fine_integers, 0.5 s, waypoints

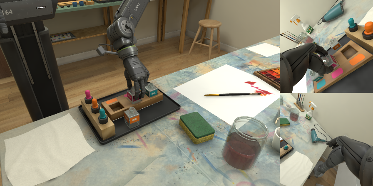R 570 -141 347, 0 0 -100, 100 0 0, 81, tips 13 -10 103, 18 89 104, 3 90 105, -11 90 102, -24 88 86. L 573 156 65, 0 0 -100, -99 11 0, 31, tips 13 -18 104, 20 -61 105, 5 -61 105, -9 -36 47, -18 -35 42. Base. Camera 1001 -169 442, -64 52 -57, 63 77 -1
57017,-14110,34733,-22216,-22198,30,8060,1253,-1035,10329,1775,8898,10427,330,8962,10528,-1055,8990,10218,-2367,8784,8576,57251,15606,6494,20939,-23395,-31,3099,1273,-1771,10428,1983,-6131,10507,542,-6129,10499,-892,-3582,4665,-1849,-3546,4241,0,0,0

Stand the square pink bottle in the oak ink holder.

56982,-14101,34747,-22217,-22200,18,8060,1252,-1034,10329,1776,8898,10428,330,8961,10529,-1056,8989,10218,-2367,8783,8577,57267,15559,5549,20946,-23400,-18,1614,1371,-2667,10228,1982,-5727,10406,542,-5624,10397,-911,-3603,4639,-1816,-3544,4237,0,0,0
